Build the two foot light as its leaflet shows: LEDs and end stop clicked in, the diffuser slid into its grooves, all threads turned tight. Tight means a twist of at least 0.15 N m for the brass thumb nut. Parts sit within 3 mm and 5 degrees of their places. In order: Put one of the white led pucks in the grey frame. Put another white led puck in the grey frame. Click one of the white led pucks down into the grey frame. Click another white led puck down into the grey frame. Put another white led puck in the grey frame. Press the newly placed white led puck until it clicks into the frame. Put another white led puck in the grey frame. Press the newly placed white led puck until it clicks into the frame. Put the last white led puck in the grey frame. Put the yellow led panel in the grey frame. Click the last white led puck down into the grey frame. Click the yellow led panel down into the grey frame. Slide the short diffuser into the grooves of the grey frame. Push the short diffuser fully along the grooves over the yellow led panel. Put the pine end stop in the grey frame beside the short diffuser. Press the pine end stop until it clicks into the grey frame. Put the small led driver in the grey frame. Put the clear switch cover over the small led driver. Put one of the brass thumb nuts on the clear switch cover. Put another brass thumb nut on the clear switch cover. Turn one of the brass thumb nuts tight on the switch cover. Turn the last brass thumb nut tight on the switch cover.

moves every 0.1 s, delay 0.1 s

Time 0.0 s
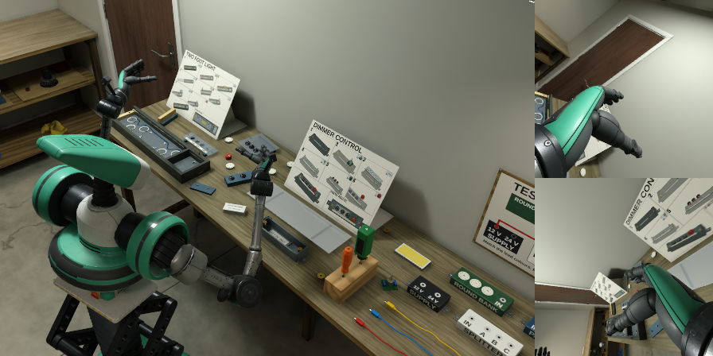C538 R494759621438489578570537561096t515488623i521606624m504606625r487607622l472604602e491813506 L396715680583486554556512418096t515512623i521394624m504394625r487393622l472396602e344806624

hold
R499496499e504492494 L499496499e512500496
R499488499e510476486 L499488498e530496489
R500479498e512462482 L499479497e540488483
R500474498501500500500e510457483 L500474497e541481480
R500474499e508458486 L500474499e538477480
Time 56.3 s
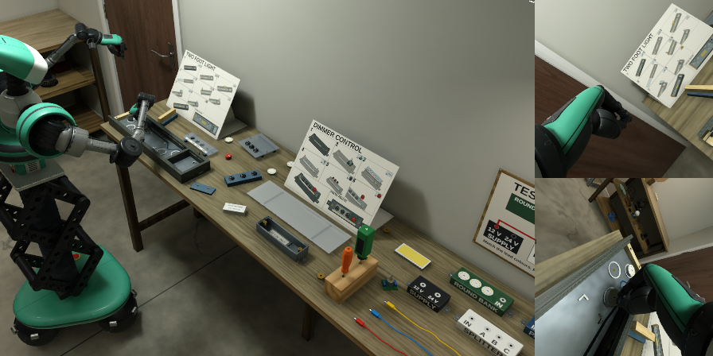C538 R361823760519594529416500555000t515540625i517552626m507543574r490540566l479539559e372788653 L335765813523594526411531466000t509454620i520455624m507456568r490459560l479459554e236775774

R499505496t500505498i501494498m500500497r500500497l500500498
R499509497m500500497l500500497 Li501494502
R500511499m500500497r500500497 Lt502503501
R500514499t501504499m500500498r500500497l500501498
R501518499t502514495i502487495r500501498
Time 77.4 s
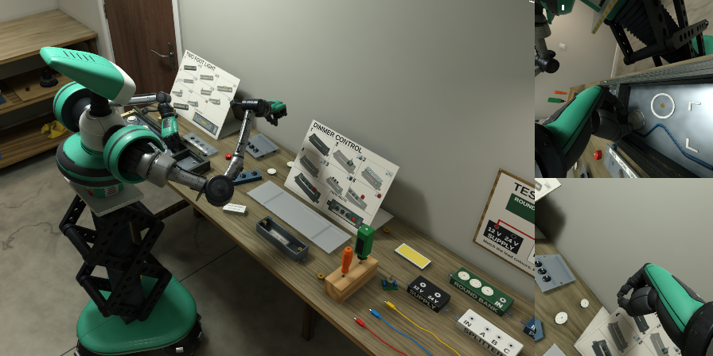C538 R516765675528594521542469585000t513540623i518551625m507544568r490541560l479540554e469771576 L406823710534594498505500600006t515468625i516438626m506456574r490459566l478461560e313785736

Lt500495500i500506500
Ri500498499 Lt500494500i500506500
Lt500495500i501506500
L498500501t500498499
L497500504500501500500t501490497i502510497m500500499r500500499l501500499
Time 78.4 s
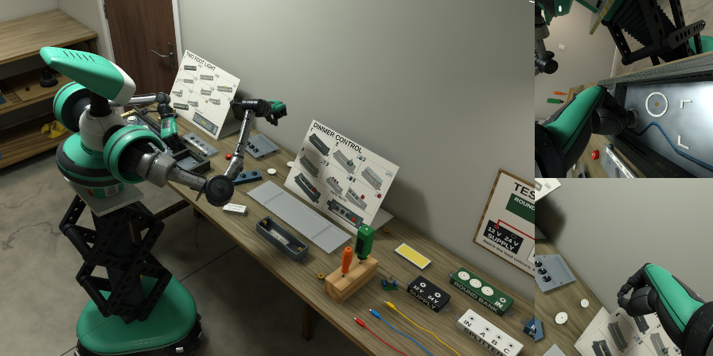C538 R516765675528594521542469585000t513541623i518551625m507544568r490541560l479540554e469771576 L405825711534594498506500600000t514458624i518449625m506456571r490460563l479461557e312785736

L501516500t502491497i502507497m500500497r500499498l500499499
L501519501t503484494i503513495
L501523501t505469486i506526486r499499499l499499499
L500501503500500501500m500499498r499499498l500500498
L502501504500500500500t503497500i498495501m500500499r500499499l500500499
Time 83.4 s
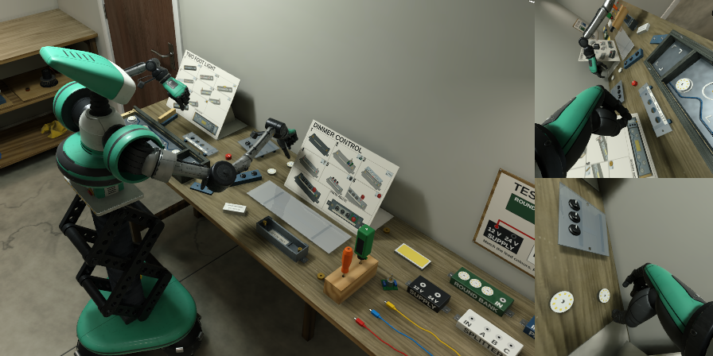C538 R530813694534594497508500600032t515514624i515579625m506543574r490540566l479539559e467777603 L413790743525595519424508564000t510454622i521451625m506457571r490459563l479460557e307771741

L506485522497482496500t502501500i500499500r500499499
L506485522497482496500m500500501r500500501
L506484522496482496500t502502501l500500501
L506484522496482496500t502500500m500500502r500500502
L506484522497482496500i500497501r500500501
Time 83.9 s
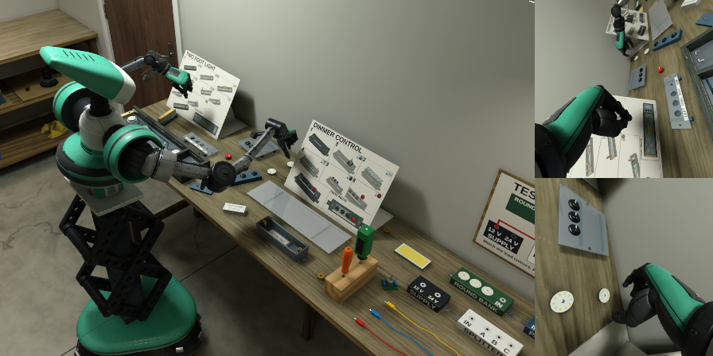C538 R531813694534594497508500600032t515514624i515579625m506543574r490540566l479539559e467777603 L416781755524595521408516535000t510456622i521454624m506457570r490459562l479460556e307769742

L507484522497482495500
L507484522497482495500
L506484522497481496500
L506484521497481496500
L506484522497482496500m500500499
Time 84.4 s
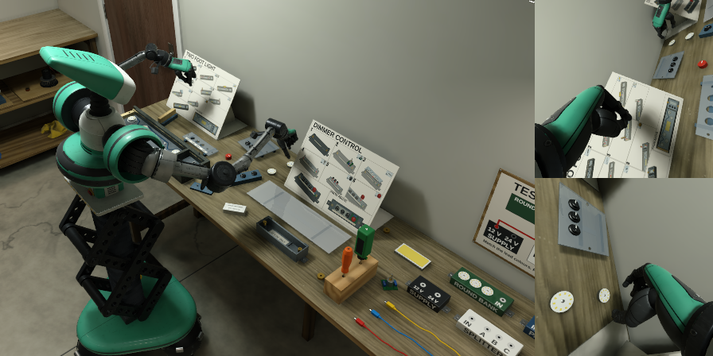C538 R531813694534594497508500600032t515514624i515579625m506543574r490540566l479539559e467777603 L420773767524594523403525501000t510456622i521453625m506457571r490459563l479460557e311768743

L506485522497482495500
L505487519498484496500r500500499
L504489515498487497500
L503492510499492498500
L501496504500496499500
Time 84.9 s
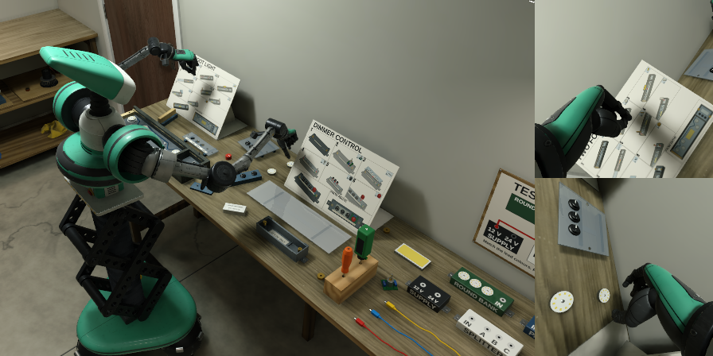C538 R531813694534594497508500600032t515514624i515579625m506543574r490540566l479539559e467777603 L423766778524594525410531470000t510456622i521453625m506457570r490459563l479460557e317768744

hold
hold
L500500500
hold
hold
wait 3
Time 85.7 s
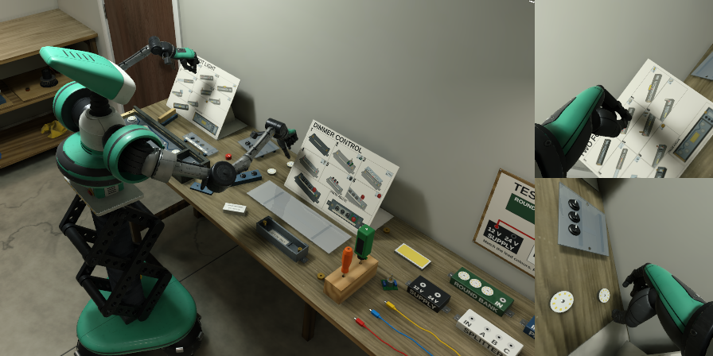C538 R531813694534594497508500600032t515514624i515579625m506543574r490540566l479539559e467777603 L423765779523594526411531467000t510456622i521452625m506457570r490459562l479460557e318768744

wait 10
R501501500
R504509503
R508518507
R508527507
R506531505
R502530502
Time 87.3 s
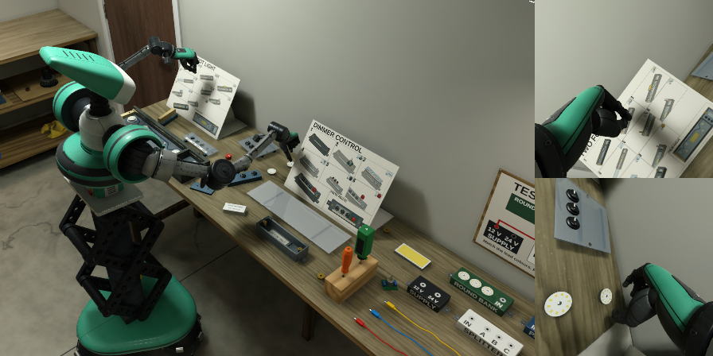C538 R533820696534594497508500600032t515514624i515579625m506543574r490540566l479539559e466778608 L423765779523594526411531467000t510456622i521452625m506457570r490459562l479460557e318768744

R500524501
R500517499
R500511500
R500506500
hold
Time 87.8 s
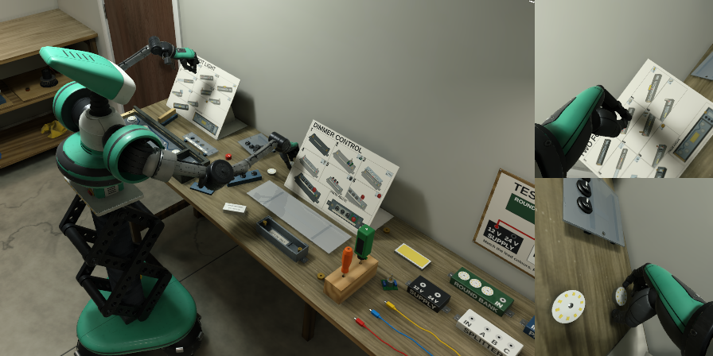C538 R534831697534594497508500600032t514514624i515579625m506543574r490540566l479539559e464781610 L423765779523594526411531467000t510456622i521452625m506457570r490459562l479460557e318768744

Rt501501501
hold
Ri501501500
Rt502501500i501500500
hold
hold
Rt503501500
Rt503502500
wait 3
Ri499500500 Lt501500500
Rt503502500
hold
hold
Ri501500500
R500502500t502505500i501496500
R500500499t501505500i500495500
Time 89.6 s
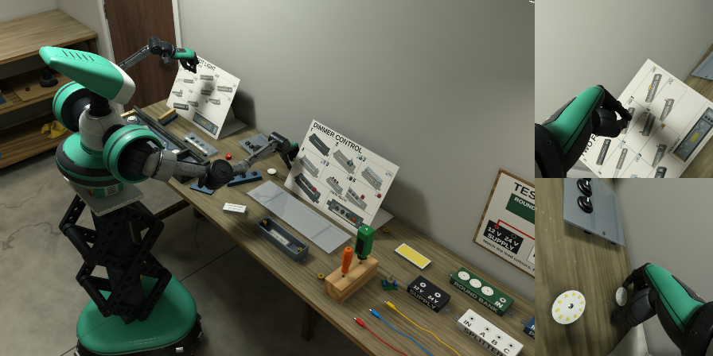C538 R534831697535594497508500600032t514514624i515580625m506543574r490540566l479539559e464781611 L423765779524594526411531467000t509456622i521452625m506457570r490459562l479460557e318768744

R500499499501499501500i500495500 Lt502499500l500500499
Rt500504500i500495500
Rt500504500i500495500
R500499500t500504500i500495500 Lt502500500
Rt500504500i500495500 Ll501500500
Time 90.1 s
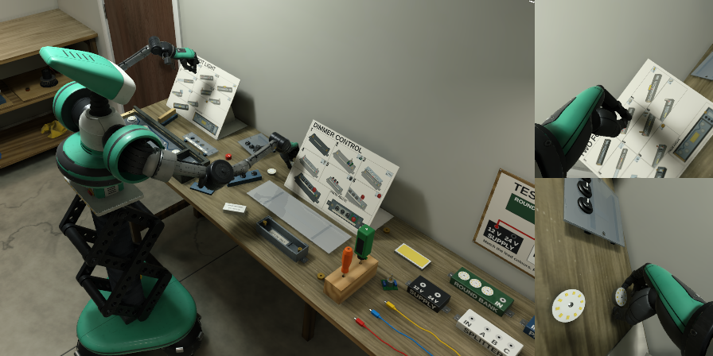C538 R534831696534594498507500600023t515520624i515572625m506543574r490540566l479539559e464781610 L423765779523594526411531467000t510455622i521452625m506457570r490459562l478460556e318768744

Rt500504500i500495500
R500498500t500501500i500498500 Li500499500
R500493500t501505499i501494499m500501499r500500499 Lt502499500
R500486500t501510498i501490498m501500497r500500497l500500497 Lm500500499
R500479500t501512497i501489497l501500497
R499475500t501512498i501487497m500500497r500500497 Lt502499500
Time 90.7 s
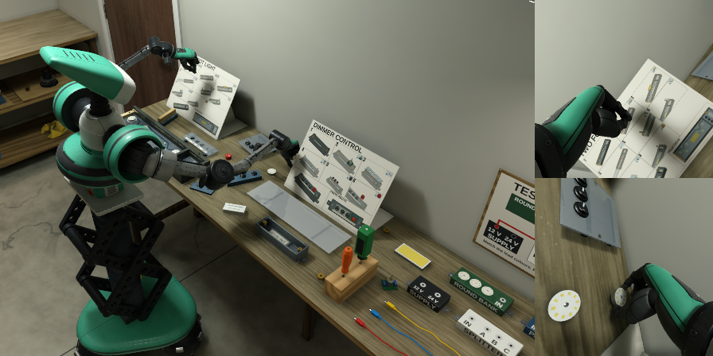C538 R534827696534594498507499600019t515522624i515570626m506543572r490540564l479540557e464780610 L423765779523594526411531467000t509456622i521454624m506457570r490459562l479460556e318768744

R500474500m500500497r500500497l501501498
R500478499m500500497l500500498
R500488499t501513497m500500497r500500497l500500498 Lt502499500
R500496500m500500497l500500498
Rm500500497r500500497l500501498 Li501497501m500500501
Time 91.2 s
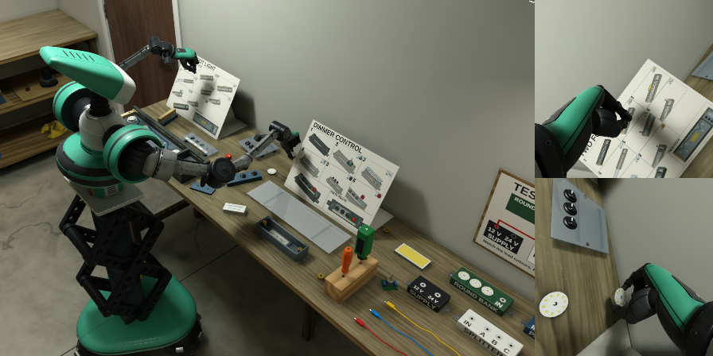C538 R534817696534594498507499600018t515523624i515569625m506543567r491540560l479540554e466777608 L423765779523594526411531467000t509456622i521454624m506457569r490459562l479460556e318768744

hold
Rm500501498r499501498l500501498
hold
Lt502500500
Rt500512498m500501499r500502499l500501499 Ll500500501
hold
Lt502499500i500498501
Ll500500499
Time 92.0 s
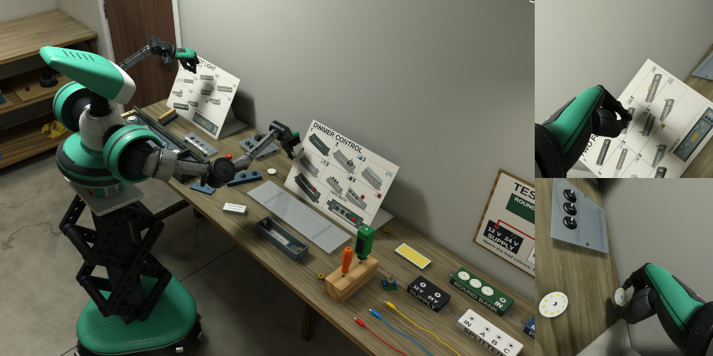C538 R534817696534594498507499600019t515523624i515569625m507545563r490542556l478542551e466777608 L423765779523594526411531467000t510456622i521453624m506457570r490459562l479460557e318768744

hold
R499499500 Lt502499500i500501500m500500499r500500499
R489497501501498501500 Li500501500
R477493502504496501500e501507481 Lm500500498
R463489503507493502500
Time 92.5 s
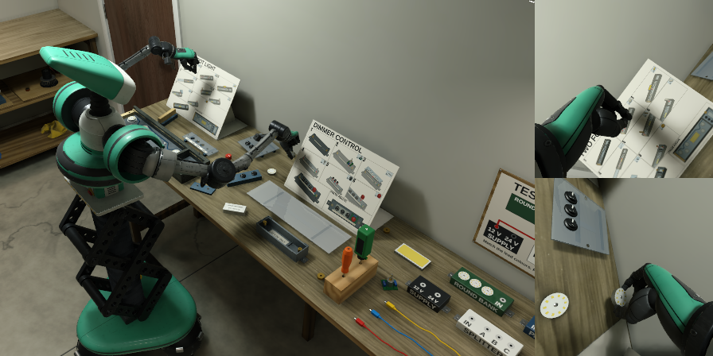C538 R532817697533594499506499600019t514523624i515569625m507545563r490543556l478542551e466777607 L423765779523594526411531467000t510455622i521452625m506457570r490459562l478460556e318768744

R452486504509491503500 Lt502499500l501500499
R447485505509490504500 Lr500499499
R446486505508490503500
R445489506507490503500
R444491507506490503500
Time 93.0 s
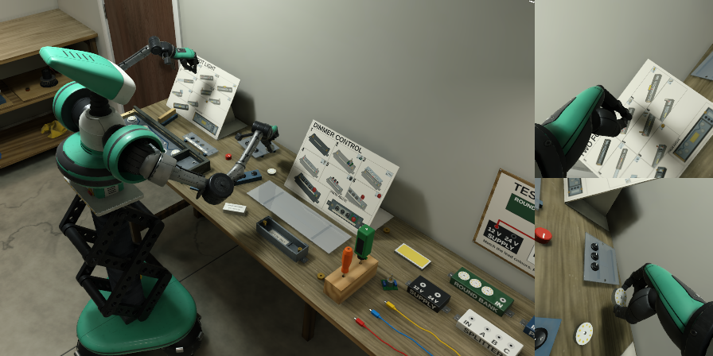C538 R508810700528594517491485598019t514523624i515569625m507545563r490543556l478542551e465784593 L423765779523594526411531467000t510454622i521452625m506457568r490459561l479460555e318768744

R445493507504490503500
R444496507502490503500
R444498508501490502500
R444499508500491502500
R444500508500491502500 Li499501500
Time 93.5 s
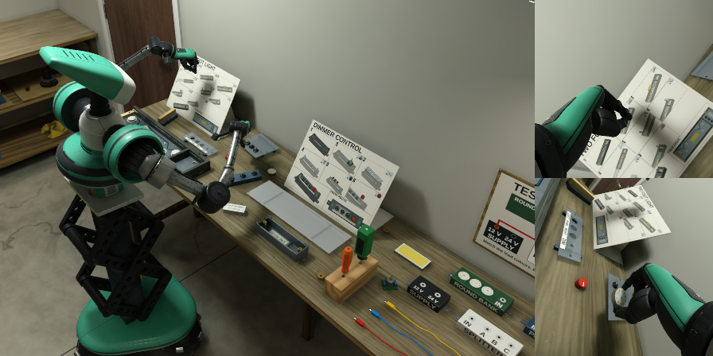C538 R477807703520594528474478594019t514523624i515569625m507545563r490543556l478542551e462789588 L423765779523594526411531467000t510454622i521452625m506457568r490459561l479460555e318768744

R444501508500491502500
R444500508500491501500
R444499508499491501500 Lt502501501i500499501m500500501r500500501l500500501
R444501507499491501500 Lm500500502
R445501508499491500500 Lt502499500i500501500r500501502l500500501
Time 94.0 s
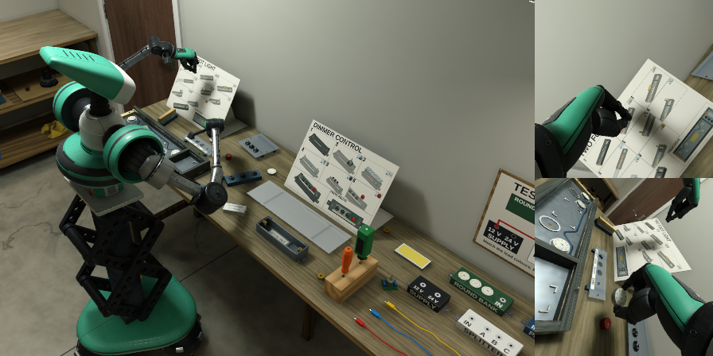C538 R447807707513594530460477589019t514523624i515569625m507545563r490543556l478542551e459793593 L423765779523594526411531467000t510455622i521452625m506457568r490459561l479460555e318768744

R445503508499492499500 Lm500499500r499500500
R444504508498492497500 Lt502499500m500500499
R443505508496492495500 Lr500500499l500500499
R443506508495493493500 Lm500500499r500500499
R443508508495493491500
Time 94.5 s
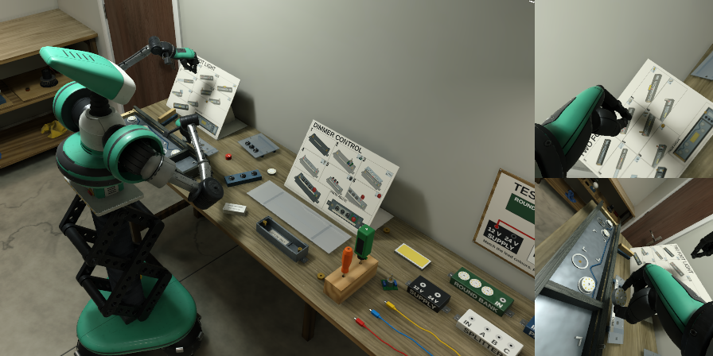C538 R417809711513595528446483582019t514523624i515569625m507545563r490543556l478542551e453797606 L423765779523594526411531467000t510455622i521451625m506456569r490459562l478460556e318768744

R445509508495493490500
R453508507496494491500
R464506505497496494500
R479503503498498497500
R493500501499499499500
